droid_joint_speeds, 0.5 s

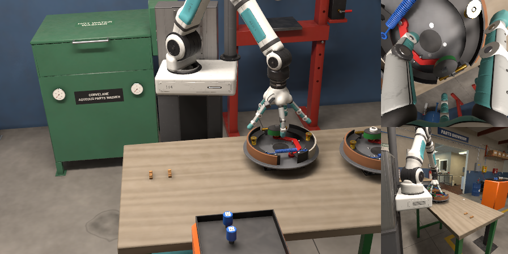R joints -55 20 120 1 39 -137, 316 376 120, 0 1 -100, -98 -21 0, 155, tips 0 -86 147, 110 -36 132, 50 69 147, -50 69 147, -110 -36 131. Torso joints 722. Base. Camera 1966 267 1006, -87 -11 -48, -11 99 -4

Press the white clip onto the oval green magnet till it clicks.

[0.32, 0.20, -0.34, -0.01, 0.14, -0.27, 0.23, 0.000, 0.022, 0.000, 0.000, 0.000, 0.000, -0.020, -0.028, 0.000, 0.020, -0.028, 0.000, 0.000, 0.000, 0.000, 0.000, 0.000, 0.000, 0.000]
